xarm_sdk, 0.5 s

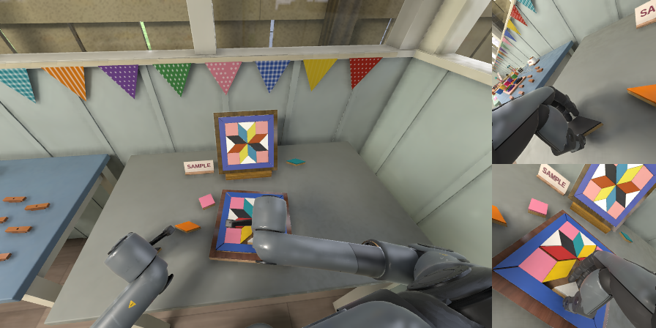R 371 -142 48, -26 10 -96, 89 -36 -28, 26, tips 17 24 124, 25 67 125, 6 67 125, -13 41 61. L 434 211 25, 0 0 -100, -78 -62 0, 35, tips 16 -22 123, 26 -73 125, 6 -72 125, -13 -40 67. Base. Camera 128 -25 624, 69 -22 -69, -30 -95 0
right.set_servo_cartesian([371.3, -142.3, 47.7, -163.8, 0.4, 68.3])
right.set_gripper_position(234)
right.move_thumb(16.7, 24.0, 123.7)
right.move_index(25.3, 66.5, 125.2)
right.move_middle(5.6, 67.2, 124.6)
right.move_ring(-13.3, 41.0, 60.6)
left.set_servo_cartesian([433.9, 210.8, 25.2, -179.9, -0.2, -51.4])
left.set_gripper_position(306)
left.move_thumb(16.4, -21.5, 123.4)
left.move_index(25.9, -72.7, 124.8)
left.move_middle(5.6, -72.5, 124.8)
left.move_ring(-13.1, -39.9, 66.8)
base.move(0.0, 0.0, 0.0)

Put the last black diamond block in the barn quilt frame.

right.set_servo_cartesian([366.0, -156.7, 48.5, -163.8, 0.4, 68.3])
right.set_gripper_position(439)
right.move_thumb(17.3, 12.1, 123.7)
right.move_index(26.5, 81.2, 125.2)
right.move_middle(5.6, 81.0, 124.5)
right.move_ring(-13.3, 40.0, 64.6)
left.set_servo_cartesian([434.1, 210.1, 20.9, -180.0, -0.2, -51.4])
left.set_gripper_position(160)
left.move_thumb(17.0, -25.4, 123.3)
left.move_index(25.9, -71.7, 123.9)
left.move_middle(5.6, -70.5, 123.8)
left.move_ring(-13.1, -40.0, 62.2)
